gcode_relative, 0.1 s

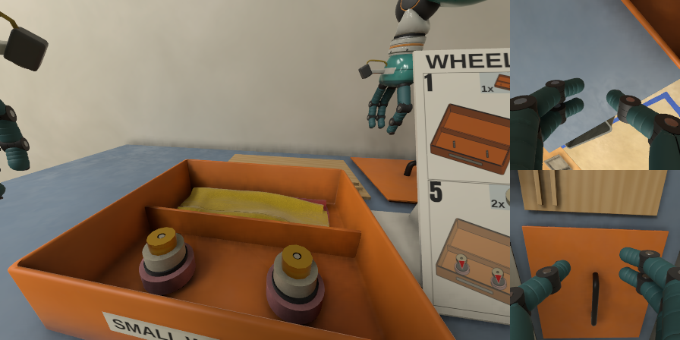R 439 -558 145, 4 -2 -100, 82 -58 4, 50, tips 0 -34 146, 12 33 147, -12 33 147. L 477 96 141, 39 1 -92, -92 -1 -39, 23, tips 0 21 145, 12 -19 147, -12 -19 146. Base. Head -30 22. Camera 189 -46 215, 80 -46 -37, -50 -87 0

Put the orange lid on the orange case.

T1 G91 G1 X-12.0 Y-14.5 Z-2.8 A0.3 B0.3 C-0.8 S50.0
T2 G91 G1 X0.0 Y0.0 Z0.0 A0.0 B0.0 C0.0 S22.2
